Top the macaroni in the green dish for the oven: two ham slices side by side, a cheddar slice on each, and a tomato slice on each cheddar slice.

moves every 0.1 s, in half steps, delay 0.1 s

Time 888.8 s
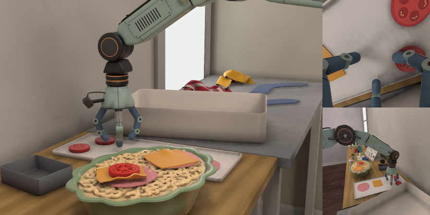C513 R468590540500600500486500599061t500461641i533519641m466520641e542489511

R485502510500500500500
hold
hold
hold
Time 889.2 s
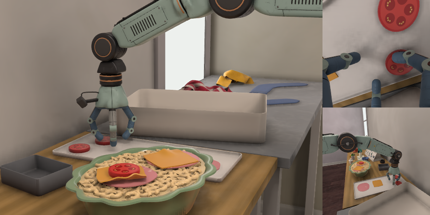C513 R465590541500600500486500599061t500461641i533519641m466520641e541499512

R501498502500508500500
R502498504500516500500
R503498505500522500500
R504500507500528500500
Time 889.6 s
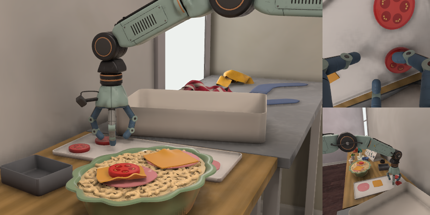C513 R466590542500600500493500600061t500461641i533519641m466520641e541498512

R502498508500530500500
R502498508500530500500
R503498505500524500500
R502500504500516500500
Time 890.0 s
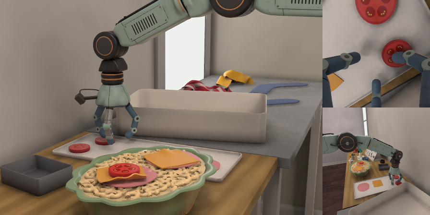C513 R466590544500600500515500599061t500461641i533519641m466520641e542498513

R501500502500508500500
hold
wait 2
R501502502
R501504502502498499500
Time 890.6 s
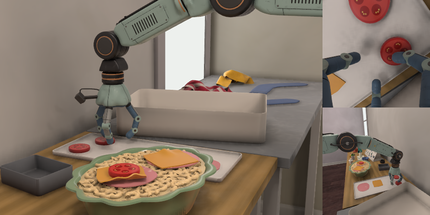C513 R466590544500600500520500598061t500461641i533519641m466520641e542498513

R501508502
R500510500
R501512502
R500512500
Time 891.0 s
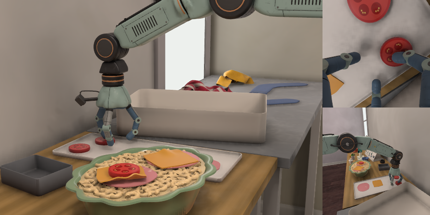C513 R467591544500600501520499598061t500461641i533519641m466520641e542499513

R500500500
hold
Ri501501501
hold
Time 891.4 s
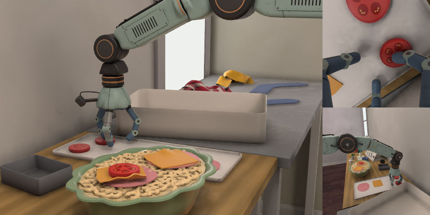C513 R467592544500600501520499598061t500461641i533519641m466520641e542500513

Ri501500500
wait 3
R500502500
R504502495
R511502487
R516500483
R519502481
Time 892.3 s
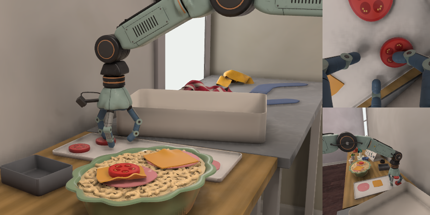C513 R468592543500600501520499598062t500461641i534520640m466520641e542496513

R519502481
R518500482i499500501
R517500480
R518502482
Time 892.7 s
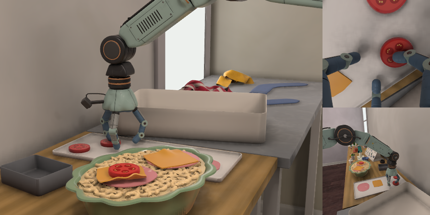C513 R472592539500600501520499598062t500461641i535520641m466520641e542488511

R513498486
R506494495
R489492510
R471494526
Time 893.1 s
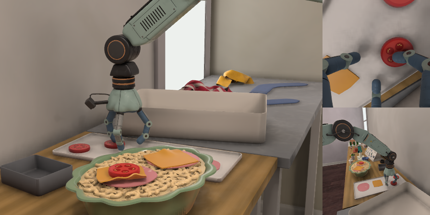C513 R474591536500600501520499598062t500461641i534520641m466520641e543484510

R463498533
R468502530
R479502520
hold
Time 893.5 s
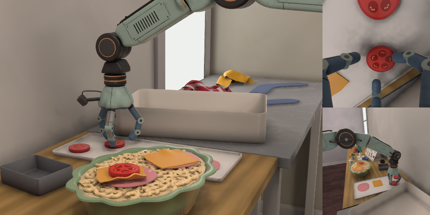C513 R468591542500600500520500598062t500461641i534520641m466520641e542495512

R498500501500500500500
hold
hold
R498502501
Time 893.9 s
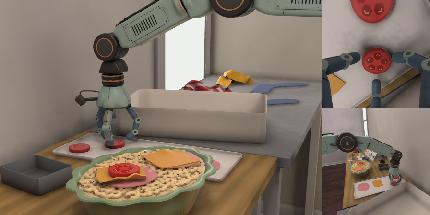C513 R467591543500600500520500598062t500461641i534520641m466520641e542498513

R498506501
R500508500498502501500
R500508500
R500510500500500500500
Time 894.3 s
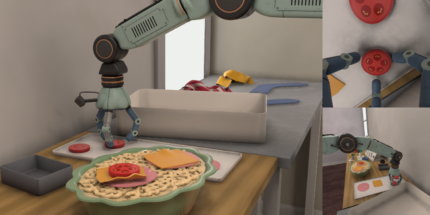C513 R467592543500600500520500598062t500461641i534520641m466520641e542499513

R500512500
R500512500
R500512500
R502500499i501500500
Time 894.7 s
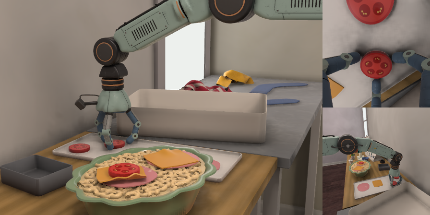C513 R466594543500600500520500598061t500461641i533520641m466520641e542501513

hold
R500500500
R500500500
hold
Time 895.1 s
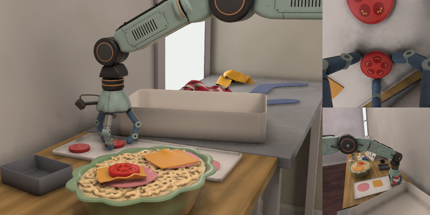C513 R467594543500600500520500598062t500461641i534519641m466520641e542501513

hold
R500502500
R500504500t500502497i498499497m501499497
R500506500t500503499i496498499m503498499
R500508500t500505498i493496498m506496498
R500506500m506497499
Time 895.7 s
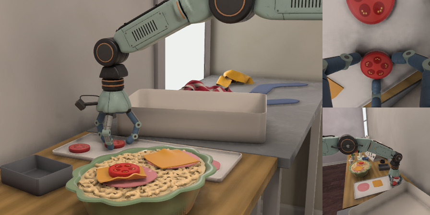C513 R467594543500600500520500598058t500463639i532519639m468519639e542502513

R501510502
Rt500503499i497498499
R501510502m503498499
Ri497498498m503498498
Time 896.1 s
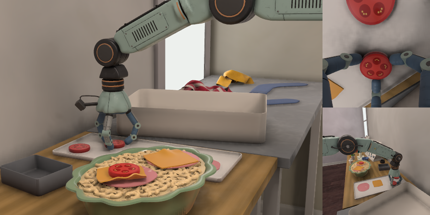C513 R466594543500600500520500598053t500464639i529517639m471517639e542502513

Rt500504498
R502506499i497498498m503498498
R502504499m504498498
R500500500i496498498
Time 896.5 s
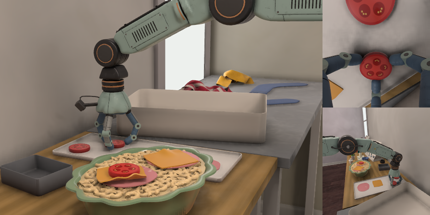C513 R467595543500600500520500598052t500465638i529516637m471516638e542502513

R500494500t500504498
R500484500m503498498
R500478500
R500486500i496498498
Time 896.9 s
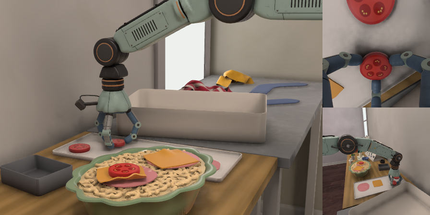C513 R467593543500600500520500598051t500466637i529517637m472516637e542501513

Rm504498498
hold
Rm504498498
R503496496i496497498
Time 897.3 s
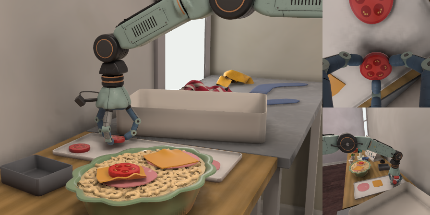C513 R467591543500600500520500598050t500466636i528517636m472516637e542499513

R510486477m504498498
R519474454t500504498
R527462432i496498498
R534456422
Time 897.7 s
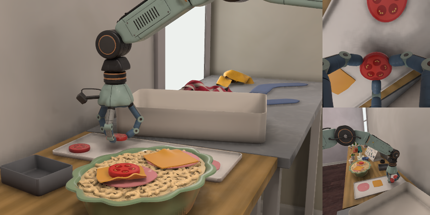C513 R469588537500600500520500598050t500466636i528516636m472516636e542490510

R537454415m503498498
R537454415i497498498
R535454416t500503499
R535456416m503498498
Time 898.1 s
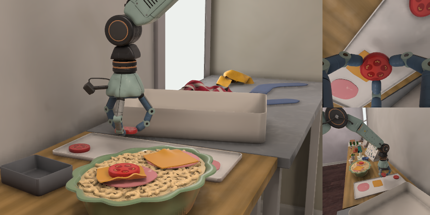C513 R477578518499600500520500598050t500467635i528517636m472517636e545468502

R534458414i498498498m502498498
R536460413t500502499
R538464413m501499499
R537468411t500501499i499499499
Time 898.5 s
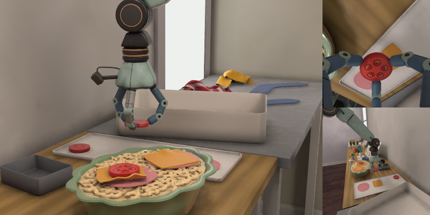C513 R486569500500600500520500598051t500466636i529517635m472517635e551453492

R537476411
R538484408m501499499
R539492405
R538500408
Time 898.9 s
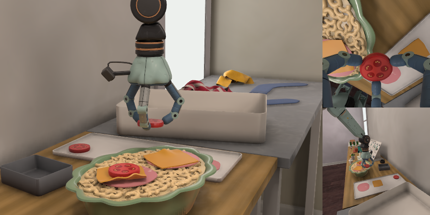C513 R494564480500600500520500598052t500466635i529517635m471517635e557444482

R534510419i499499500m501499500
R529516431
R522526448
R515534465t500501499
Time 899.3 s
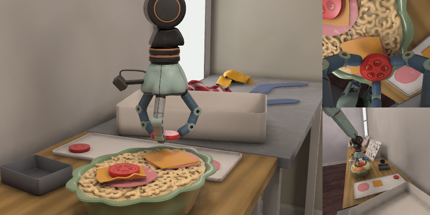C513 R501567463500600500520500598053t500466635i530517635m470517635e559441473

R509536479
R503534492500500500500
R502522499
Ri499499499
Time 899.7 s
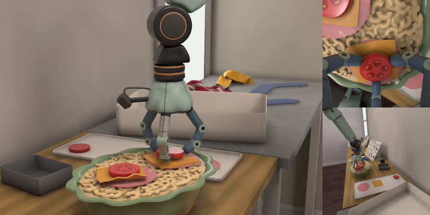C513 R503574459500600500520500598053t500465635i530517635m470517635e556445470

hold
hold
R498498501
R498496501t500500502i500500502m499500502
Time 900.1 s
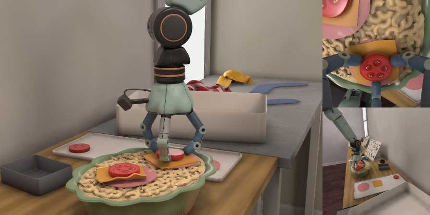C513 R503575459500600500520500598053t500465635i530518635m470517635e556445470

R500494500t500499503i502501504m498501504
R500492500t500498504i505502507m495502507
R500488500t500496505m496502505
R500484500i504502505m496502505
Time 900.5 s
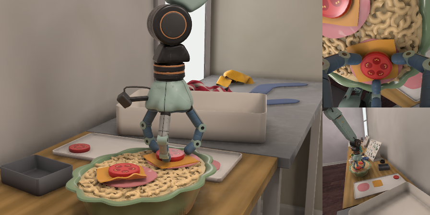C513 R503573460500600500520500598060t500464638i533519640m467519640e557444470

R502470499504500503500t500486507i512507505m488507505
R506454499505500506500t500476505i521512504m479512504
R519436501507500510500t500464504i528517503m472517503
R533426503510500511500t500469502i526515501m474515501
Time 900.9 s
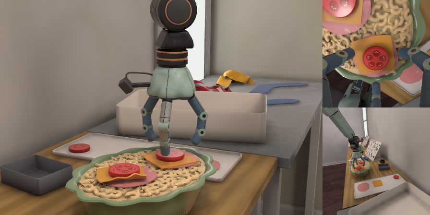C513 R504565460497600502520498598095t500445646i549528646m451528647e561440470

R549426504513500511500t500479500m482510500
R562434506513500511500t500492499i508505499m492505499
R574444509513500511500t500497499
R582452509513500511500
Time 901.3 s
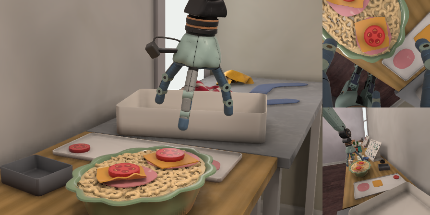C513 R515550461487599511521492597142t500419647i570541647m429541647e577426470

R579458508511500512500
R572460508510500511500
R557470506508500507500t500501500
R539480505506500503500
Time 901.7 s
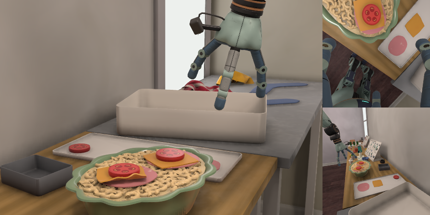C513 R532541464478596518522486597142t500417646i570541647m429541647e596416472

R520490503
hold
R500500500500500500500
hold
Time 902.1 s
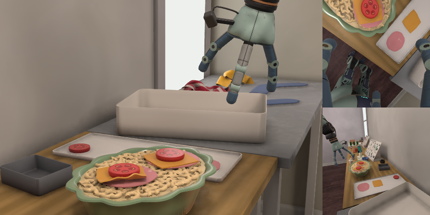C513 R535539464477595520522485596142t500418646i570541647m429541647e602414474

hold
hold
hold
hold
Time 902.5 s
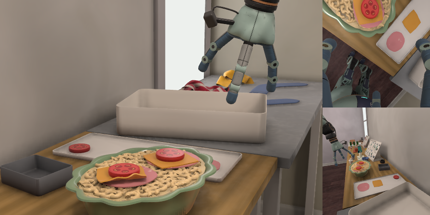C513 R535539464477595520522485596142t500418646i570541647m429541647e602414474

hold
hold
hold
hold
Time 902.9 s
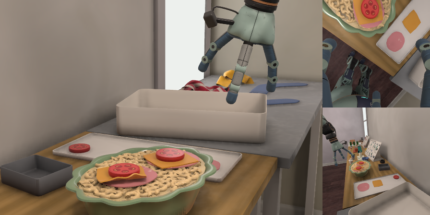C513 R535539464477595520522485596142t500418646i570541647m429541647e602414474

done
